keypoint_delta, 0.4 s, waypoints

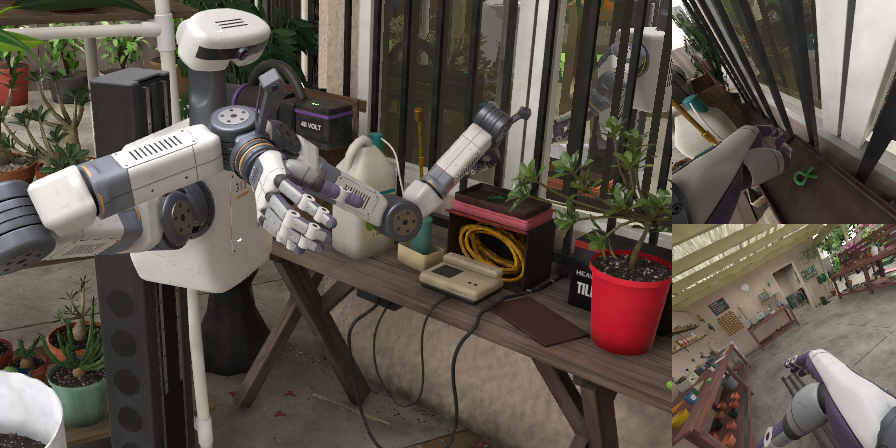R 11 350 964, 88 35 -31, -31 -7 -95, 96, tips 15 -12 123, 21 106 124, 4 106 125, -13 107 122, -28 104 102. L 399 642 2035, 31 94 14, 42 0 -91, 0, tips 32 -79 95, 29 -111 121, 5 -40 66, -10 -37 64, -21 -36 59. Base. Camera 897, 1 35 94, 100 -2 0

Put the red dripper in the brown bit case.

L473491488502499511503497511t500501500i499501500m500500498r500499496l500499496 B500500500
